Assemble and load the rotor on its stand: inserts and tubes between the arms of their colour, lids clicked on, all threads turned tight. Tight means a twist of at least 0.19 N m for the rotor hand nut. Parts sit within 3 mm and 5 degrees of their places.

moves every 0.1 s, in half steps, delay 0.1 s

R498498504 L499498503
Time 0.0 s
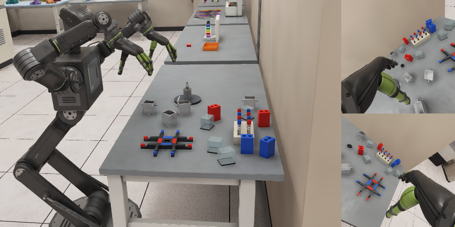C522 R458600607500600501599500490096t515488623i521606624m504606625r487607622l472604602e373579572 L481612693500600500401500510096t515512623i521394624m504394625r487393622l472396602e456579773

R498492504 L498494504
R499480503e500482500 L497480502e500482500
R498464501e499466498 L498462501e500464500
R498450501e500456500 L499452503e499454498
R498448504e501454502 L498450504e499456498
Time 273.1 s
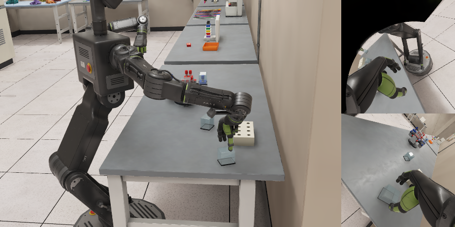C522 R542666578500600501480499598064t515507624i524587626m506587626r490540566l478539559e481602569 L445638809500600500517500598055t515488624i524419625m506418626r490460566l478461559e383597813

R498536501t500504500i500496500m500495500
R497526499t500504500i500496500m500495500
R497512499t500504500i500495500m500495500
R498502501t500504500i500495500m500494500
Rt500504500i500495500m500494500
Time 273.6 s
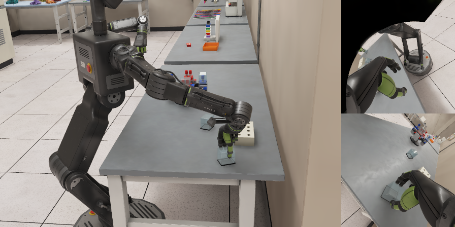C522 R542674578499600501480499598049t515515624i524580626m506578626r490540566l478539559e483602570 L445638809500600500517500598055t515488624i524419625m506418626r490460566l478461559e383597813

Rt500504500i500494500m500494500
Rt500499500i500494500m500500499
Rt500501500i500499500m500498499
Rt501520496i499492498m500490497r500500499l501500499
Rt504539488i498483495m500481494r500500497l501500497
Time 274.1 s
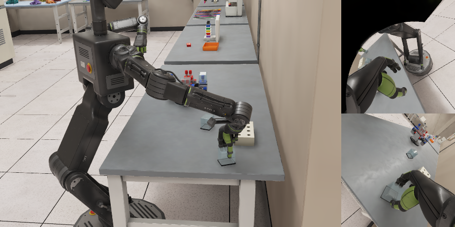C522 R542674578500600501480499598044t515515624i524573626m506574625r490540566l478539559e483602570 L445638809500600500517500598055t515488624i524419625m506418626r490460566l478461559e383597813

R498494501t506550479i497476492m499476490
R497478502t505548480m499476490r500500497l501500497
R496458505500496500500t505549479i498474492m499474489r500500497
R494434513500494500500l500501498
R492416524500490500500r500500497l500500498
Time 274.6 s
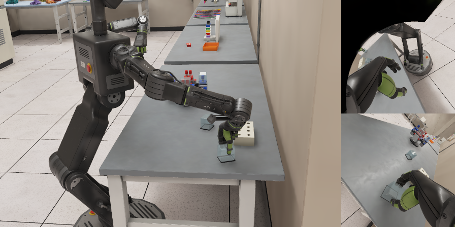C522 R542670579500600501479499598039t515519624i523573625m507573625r490540562l479539555e481603569 L445638809500600500517500598055t515488624i524419625m506418626r490460566l478461559e383597813

R486406545500486500500
R480404568501484502500i496475492r500501497l500501498
R476414587501482502500
R472428600501480502500e503502501
R470444608501480502500t507549479r500501499l500501499e509502503
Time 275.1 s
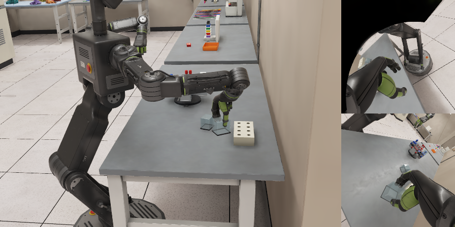C522 R537646593500600501466499594039t514518624i524572625m507573625r490540558l478541552e477602567 L445638809500600500517500598055t515488624i524419625m506418626r490460566l478461559e383597813

R469454613500478500500e516498506
R468462616502478499500e529494512
R468470616503478501500r500501499
R468478619504476502500
R466482620501474502500
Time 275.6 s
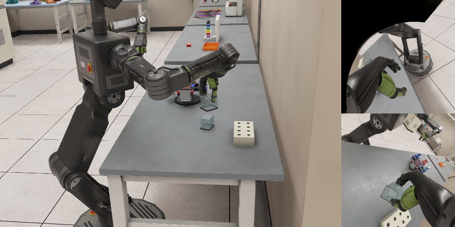C522 R528634624500600500447500585039t515518624i524572625m507572625r490541557l478542551e483601569 L445638809500600500517500598055t515488624i524419625m506418626r490460566l478461559e383597813

R465486623501474502500r499501499
R467490622503476501500
R465492623503474501500
R465494623503474501500
R465496623503476501500e577466581
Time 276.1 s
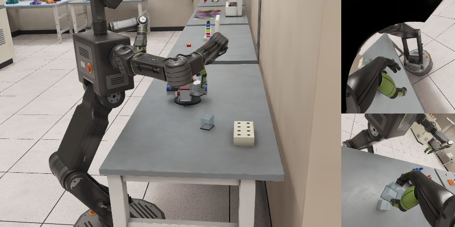C522 R519631657499600499428500569039t515518624i524572625m507572625r490543556l478542551e501593581 L445638809500600500517500598055t515488624i524419625m506418626r490460566l478461559e383597813

R467498622503476501500e573466591
R466500620502476499500e570466607
R467500622502476499500e563470619
R467498622503476501500e553476625
R467498622503476501500
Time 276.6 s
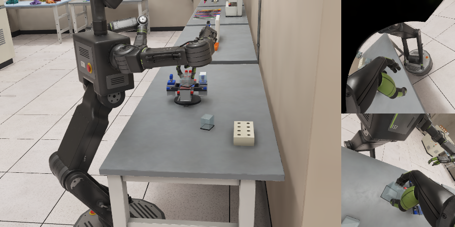C522 R509630690499600499413500550039t515518624i524572625m507572625r490543556l478542551e520584609 L445638809500600500517500598055t515488624i524419625m506418626r490460566l478461559e383597813

R466500620502478499500
R466500620502480499500e518494641
R468500619503480501500e504494638
R468498619503480501500e491498637
R469500611502484499500e480500627
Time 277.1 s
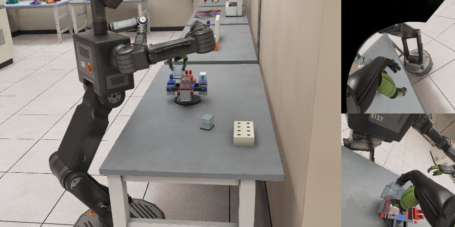C522 R499630724499600499405499530039t515518624i524572625m507572625r490543556l478542551e527581646 L445638810500600500517500598055t515488624i524419625m506418626r490460566l478461559e382597813

R472502600502486499500e473506616
R478504584502488499500e469510599
R482504567502492499500e469508577
R486510548502494499500
R491514530
